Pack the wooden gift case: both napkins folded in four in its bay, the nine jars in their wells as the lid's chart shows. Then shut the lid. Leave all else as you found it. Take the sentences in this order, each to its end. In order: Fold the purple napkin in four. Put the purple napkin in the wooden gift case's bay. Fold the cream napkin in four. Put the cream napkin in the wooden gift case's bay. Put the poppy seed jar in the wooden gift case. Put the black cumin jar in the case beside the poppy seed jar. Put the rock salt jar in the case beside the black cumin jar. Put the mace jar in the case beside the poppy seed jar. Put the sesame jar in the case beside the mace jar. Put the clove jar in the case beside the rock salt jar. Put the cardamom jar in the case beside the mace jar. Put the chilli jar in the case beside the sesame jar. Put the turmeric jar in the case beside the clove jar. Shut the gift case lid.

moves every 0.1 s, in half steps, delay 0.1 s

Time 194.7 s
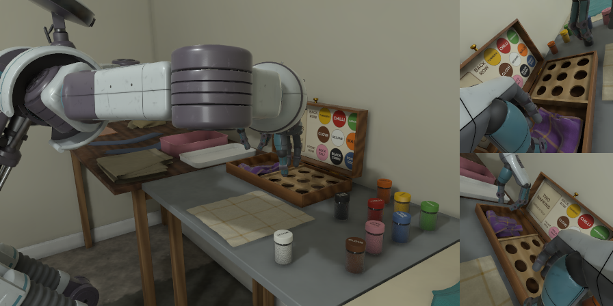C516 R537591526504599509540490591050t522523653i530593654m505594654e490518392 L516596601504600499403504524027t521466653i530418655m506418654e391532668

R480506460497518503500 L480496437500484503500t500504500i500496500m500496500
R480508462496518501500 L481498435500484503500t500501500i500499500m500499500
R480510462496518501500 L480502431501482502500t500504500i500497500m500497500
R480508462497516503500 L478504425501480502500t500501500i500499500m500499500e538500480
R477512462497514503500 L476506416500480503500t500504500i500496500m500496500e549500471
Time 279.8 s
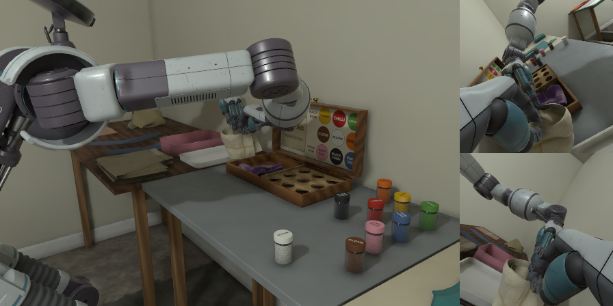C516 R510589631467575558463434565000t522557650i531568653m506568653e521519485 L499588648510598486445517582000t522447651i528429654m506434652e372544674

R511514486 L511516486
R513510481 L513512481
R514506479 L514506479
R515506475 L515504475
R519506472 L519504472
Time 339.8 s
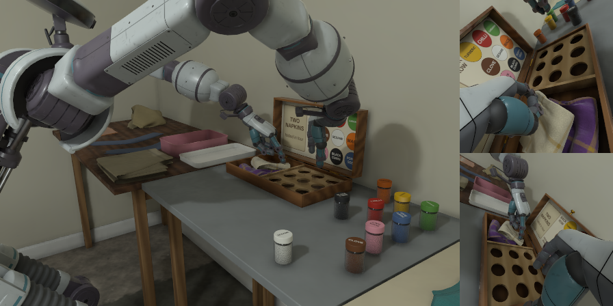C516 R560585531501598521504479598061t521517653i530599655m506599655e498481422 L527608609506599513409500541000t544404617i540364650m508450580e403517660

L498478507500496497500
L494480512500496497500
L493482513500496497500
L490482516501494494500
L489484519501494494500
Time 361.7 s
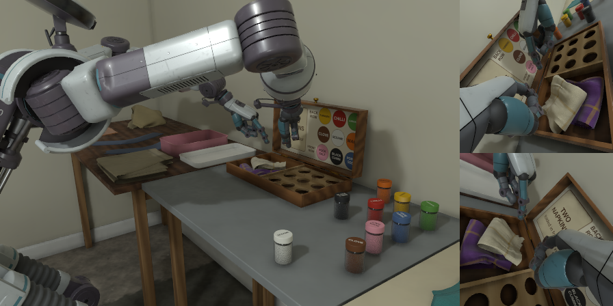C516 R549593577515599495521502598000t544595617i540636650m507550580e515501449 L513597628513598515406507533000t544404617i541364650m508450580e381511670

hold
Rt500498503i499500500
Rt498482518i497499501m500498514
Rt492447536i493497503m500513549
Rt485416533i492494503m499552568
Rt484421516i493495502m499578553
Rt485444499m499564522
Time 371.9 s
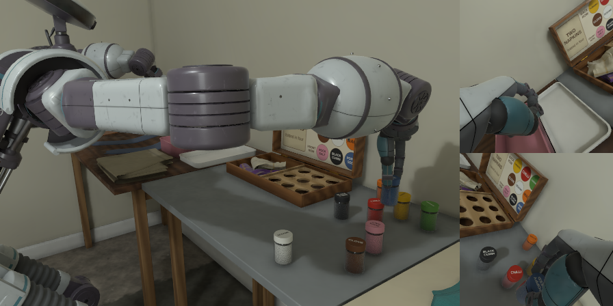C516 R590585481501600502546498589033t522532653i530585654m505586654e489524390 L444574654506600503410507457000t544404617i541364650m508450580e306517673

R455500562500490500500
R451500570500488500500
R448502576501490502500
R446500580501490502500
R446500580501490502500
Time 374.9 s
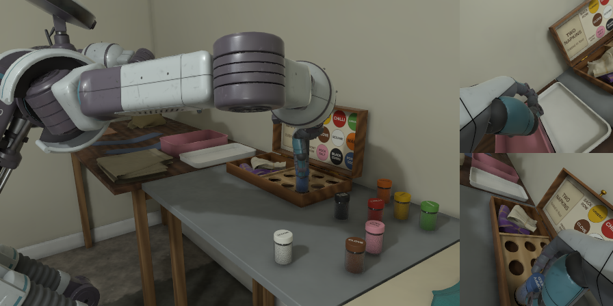C516 R549600539500600502513498599033t522532653i530585654m505586654e504515412 L444574654506600503410507457000t544404617i541364650m508450580e306517673

R500520500
R500518500
R500516500
R502514499
R500510497
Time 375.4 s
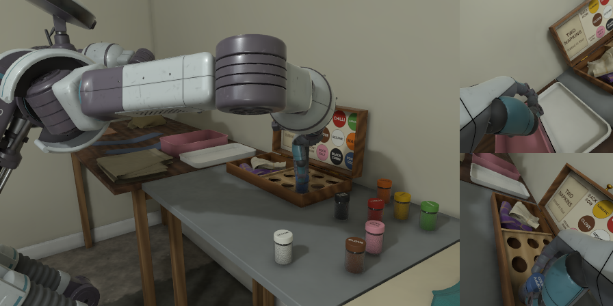C516 R549604539500600502513498599033t522532653i530585654m505586654e505516413 L444574654506600503410507457000t544404617i541364650m508450580e306517673

R499506498
hold
R500502500t502522494i500485496m501492497
hold
Rt502517496i499488497m501494498
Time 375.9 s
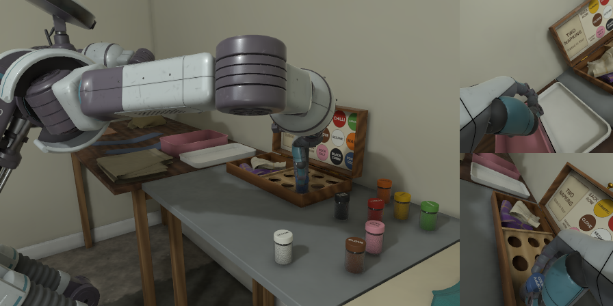C516 R549605539500600502513498599033t522532653i530585654m506586654e505516413 L444574654507600503410507457000t544404617i541364650m508450580e306517673

Rt500506499i499496499m500498500
Rt500499500i500501500m499500500
Ri500501500m499501500
Ri500501500m500501500
Rt500500499i500501500m500501500
Rt500498500i500503500m500503500
Rt500492500i500507500m500508500
Rt500492500
Rt500495500m501503500
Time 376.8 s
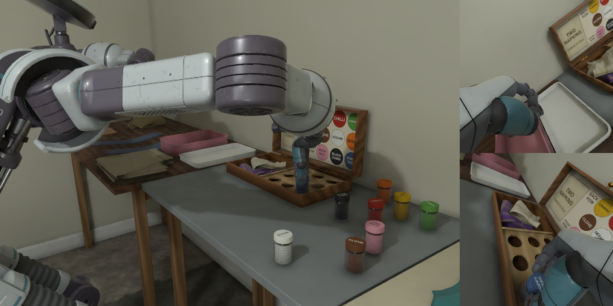C516 R549605539500600502513498599047t521525653i530592655m505593654e505516413 L444574654506600503410507457000t544404617i541364650m508450580e306517673

hold
hold
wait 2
R500486500
R500472500t500499500i500501500e495504491
R503460497m500501500e493500488
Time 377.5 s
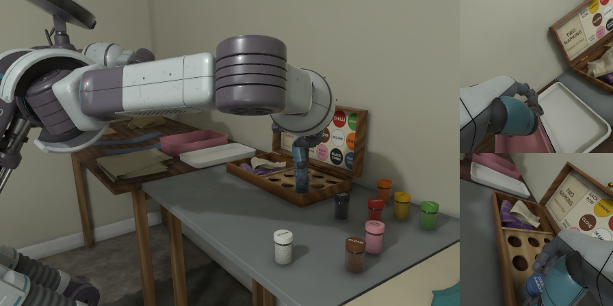C516 R549603539500600502513498599052t521522653i530594655m506594654e504516412 L444574654506600503410507457000t544404617i541364650m508450580e306517673

R504456492i500501500
R512460483i500501500
R520472468t500499500i500501500m500501500
R531486452
R537494441i500501500
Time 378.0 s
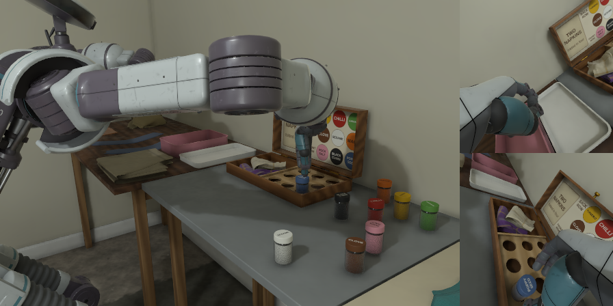C516 R552594534500600502513498599054t521521653i530595655m506596654e501517407 L444574655507600503410507457000t544404617i541364650m508450580e306517673

R543500429
R550502421t500499500i500501500m500501500
R550502418
R546502424t500498500i500501500m500501500
R539504437
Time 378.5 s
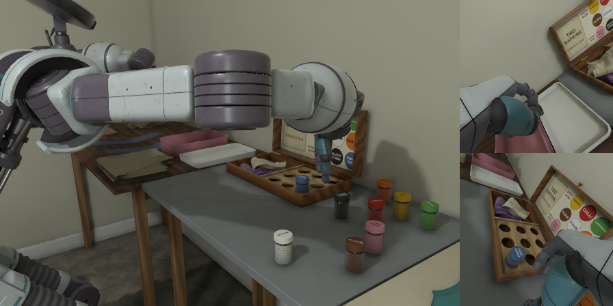C516 R563594516500600502513498599056t521520653i530596655m506597654e497521400 L444574654507600503410507457000t544404617i541364650m508450580e306517673

R531508452
R520522468
R511536481
R507542492
R503542497
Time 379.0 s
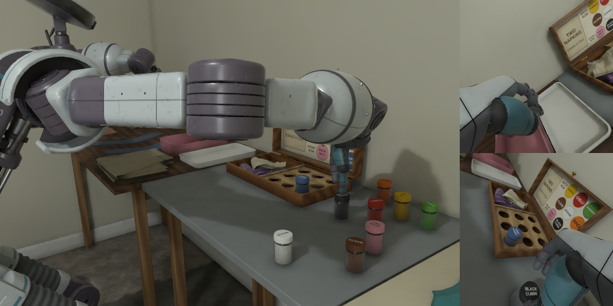C516 R570599504500600502513498599058t521519653i530597655m506597654e495523398 L444574654507600503410507457000t544404617i541364650m508450580e306517673

R500538500
R500528500
R499516498
R499506498
hold
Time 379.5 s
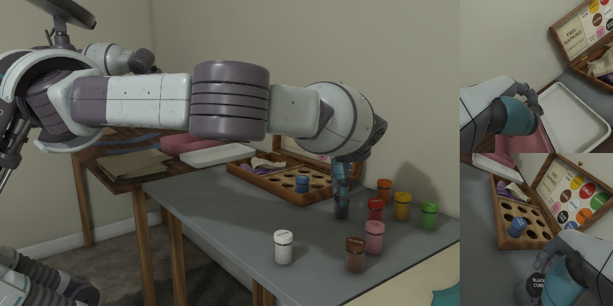C516 R571607504500600502513498599058t521519653i530597655m506597654e496524399 L444574654506600503410507457000t544404617i541364650m508450580e306517673

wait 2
Rt500502500i500498500m500499500
Rt500506500i500495500m500495500
Rt500509500i500492500m500492500
Rt500510500i500490500m500490500
Rt500510500i500490500m500490500
Ri500495500m500495500
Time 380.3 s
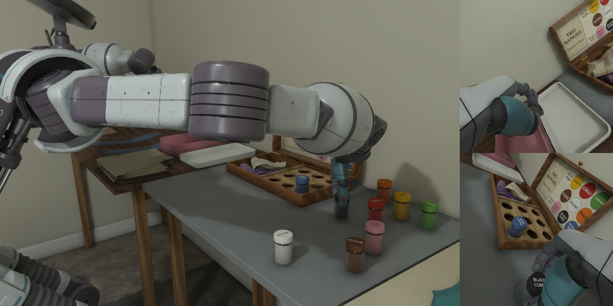C516 R571607504500600502513498599038t521528653i530587655m506587654e496524398 L444574654506600503410507457000t544404617i541364650m508450580e306517673

Rt500501500m500499500
Rt501513497i500491497m500496498
Rt502524493i500484495m500492497
Rt503526493i499483495m500492497
Rt502520495i499486497m500492498
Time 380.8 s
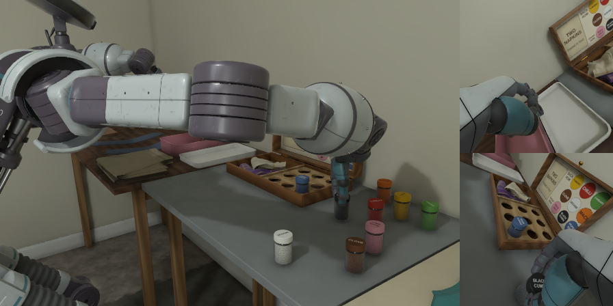C516 R571607504500600502513498599033t521531653i530584654m506585654e496524398 L444574654506600503410507457000t544404617i541364650m508450580e306517673

Rt501517496i499488497
Rm501493498
Rt501517496
Rt501516496i500489497m501494498
R500498500t501515497i500490498
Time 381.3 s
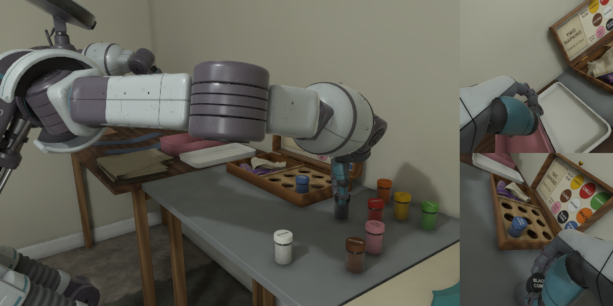C516 R571607504500600502513498599033t521531653i530583654m506585654e496524398 L444574654506600503410507457000t544404617i541364650m508450580e306517673

R500490500
R500478500
R498460504t501515497i499491498
R497442505t501514497m500495499e495496494
R495424509t501516496i499490497m500494498e495496494
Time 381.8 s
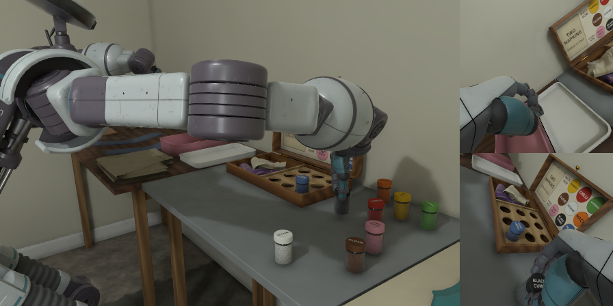C516 R570599505501600502513498599033t521530653i530583655m506585654e495523397 L444574654506600503410507457000t544404617i541364650m508450580e306517673

R493420511t501518496i499489497
R493430513t501519496i499488497m500493498
R491450518t501519495
R486474524m501493498
R481492534t501518496
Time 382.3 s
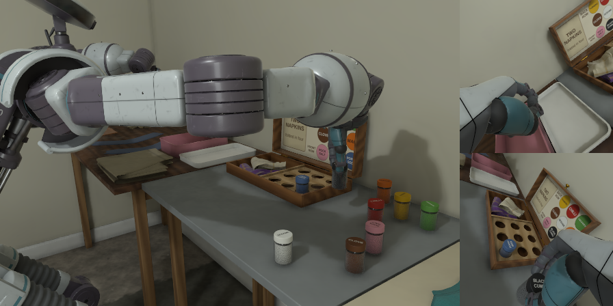C516 R568584508501600502513498599033t521531653i530583655m505585654e494521397 L444574654506600503410507457000t544404617i541364650m508450580e306517673

R474500544
R467500555
R458500565
R454500573t501514497i500491498m500495499
R452500577t500511497i500493498
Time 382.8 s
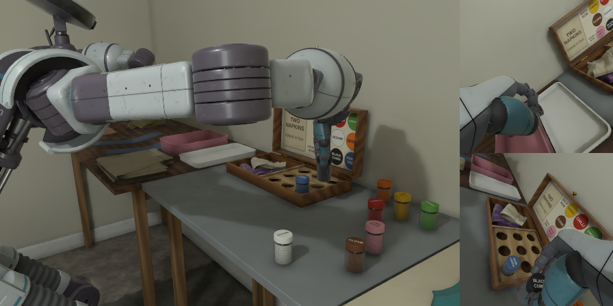C516 R559584524500600501513499599033t521530653i530583655m506585655e498517403 L444574654506600503410507457000t544404617i541364650m508450580e306517673

R452500580
R452502577t500512497m501495498e522482536
R454500573t501514497i499492498
R459500567
R463500559t501516497i499490498m500494498
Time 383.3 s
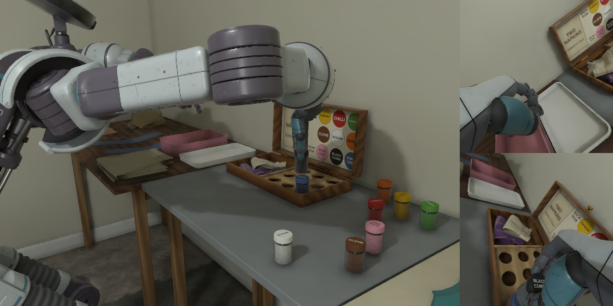C516 R546584544500600501513499599033t521530653i530583654m506585654e504511413 L444574654506600503410507457000t544404617i541364650m508450580e306517673

R471502544t501515497i500491498
R480502532
R488508520
R492520512
R493532508t500514497m501495498
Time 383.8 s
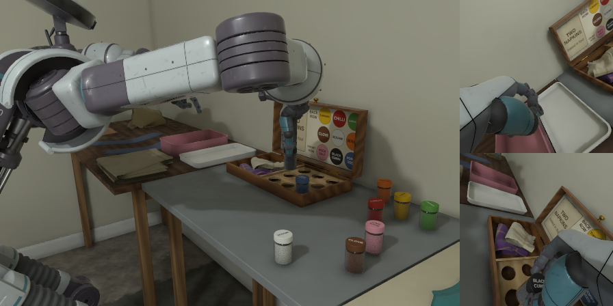C516 R541586552500600502513498599033t521530653i530583655m505585654e507508419 L444574654506600503410507457000t544404617i541364650m508450580e306517673

R495542507i499492498
R497544505
R498538504
R498528501
R500518500
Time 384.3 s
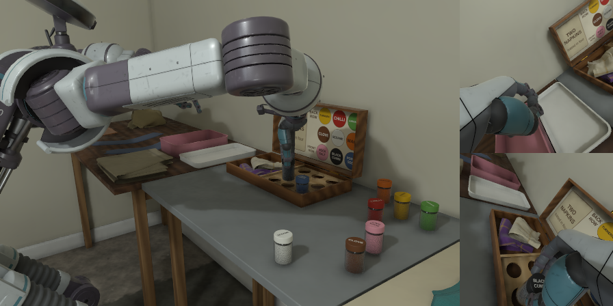C516 R540596553500600502513498599033t521530653i530583655m506585654e508510422 L444574654506600503410507457000t544404617i541364650m508450580e306517673

R502508499
hold
R500500500
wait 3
R500502500
R499506498
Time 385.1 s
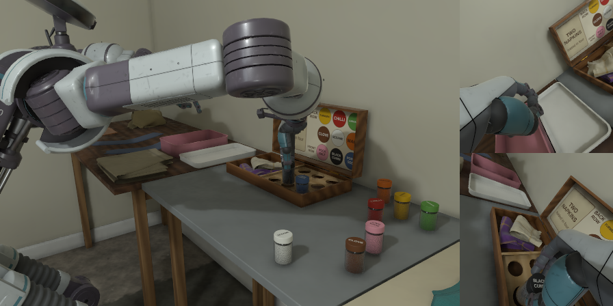C516 R541597553500600502513498599033t521530653i530583655m506585654e508510422 L444574654506600503410507457000t544404617i541364650m508450580e306517673

R497514500
R497518500
R500522500e503512500
R500522500
R500520500
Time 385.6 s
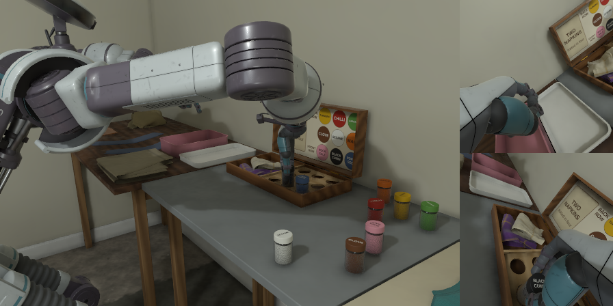C516 R540602553500600502513498599033t521530653i530583655m506585654e509512423 L444574654506600503410507457000t544404617i541364650m508450580e306517673

R500516500
R500514500
R500510500
R500506500
hold
